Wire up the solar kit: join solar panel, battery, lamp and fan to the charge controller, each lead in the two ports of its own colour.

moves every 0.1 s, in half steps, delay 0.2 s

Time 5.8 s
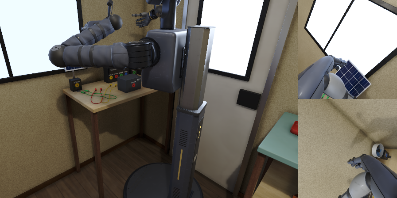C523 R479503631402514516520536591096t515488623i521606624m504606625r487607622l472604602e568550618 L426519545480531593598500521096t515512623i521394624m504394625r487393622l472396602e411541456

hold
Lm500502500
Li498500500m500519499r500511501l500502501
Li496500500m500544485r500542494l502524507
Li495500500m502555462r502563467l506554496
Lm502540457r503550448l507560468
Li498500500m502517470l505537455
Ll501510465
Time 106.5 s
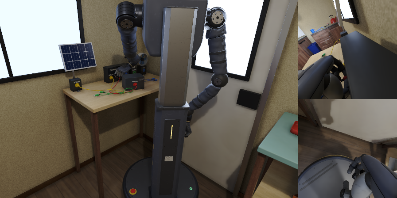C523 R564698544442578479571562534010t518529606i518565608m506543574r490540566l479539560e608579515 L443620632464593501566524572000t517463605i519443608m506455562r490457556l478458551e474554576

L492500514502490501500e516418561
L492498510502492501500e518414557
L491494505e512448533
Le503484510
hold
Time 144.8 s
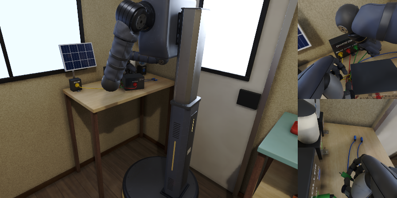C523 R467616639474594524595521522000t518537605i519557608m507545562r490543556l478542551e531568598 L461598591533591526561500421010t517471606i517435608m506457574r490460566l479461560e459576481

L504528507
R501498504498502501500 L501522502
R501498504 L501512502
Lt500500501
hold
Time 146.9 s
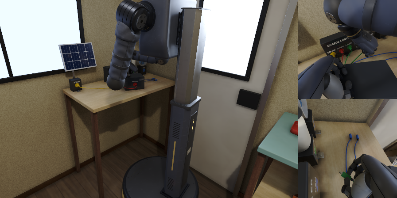C523 R470616641475594523597524510000t518537605i519557607m507545562r490543556l478542551e530568598 L466604597533590527561501421008t518469606i518435608m506457574r490460566l479461560e463576485

R506500511 Lt497506503
R506498511
R508498510500500500500 Lt497507503
R508500512 L500516494
R508500512500502500500 Lt496508503
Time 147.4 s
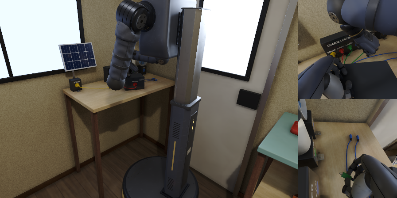C523 R471617642475594523597524509000t517537605i519557608m507545562r490543556l478542551e531568598 L466604597534590527561501421008t518469606i517435608m506457574r490460566l479461560e463577485

R509500514 Lt496508503i499500501
R509500514 Lt496509503
R511500513
R511498513500500500500 Lt495508502i499499500
R509500514501502502500 Lt498504500i500501499
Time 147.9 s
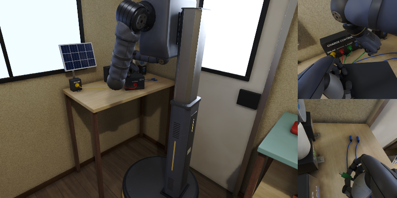C523 R473617644475594524597524507000t517537605i519557608m507545562r490543556l478542551e532568599 L466604598534590527561501421008t518470606i518435608m506457574r490460566l479461560e463577485

R509500514 Lt499497499i501505498m500500498r500500498l500500498
R511500513 Lt500491497i502511495m500500497r500500497l500500497
R509500514500500500500 Lt500485494i503516492m500500497r500500497
R509500516500502500500 Li502510495m500500497r500500497l501499497
R508500516 Lt498508504i498489505m500500502r500500502l500500502
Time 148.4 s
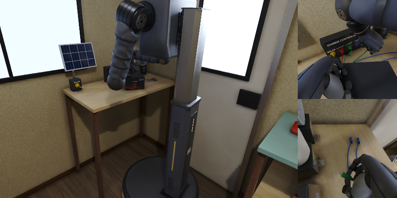C523 R475617646475594524597524506000t517537605i519557608m507545562r490543556l478542551e534568599 L466605597534590527561500421005t519468604i519440605m506457573r490460564l479461558e463577485

R507502515 L496506501t497513506i497486507m500500502r500499503l500500502
Lt497515506i497485506m500500502
Lt497513505i498489504m500500502r500500502l500500501
R501498504 Lt497511504i498491504l500500501
hold
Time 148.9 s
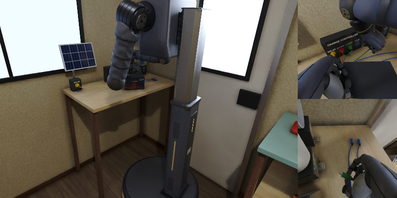C523 R477617648475594525597524505000t517537605i519557608m507545562r490543556l478542551e534568600 L466605597534590527561501421003t519466604i518439606m506457573r490460565l479461558e463577485

L501506496
L501494496498502501500t497507502
L501482497503508503500
L506476500508516506500t499501501i500499501
L515476501511522507500t501495499i500504498
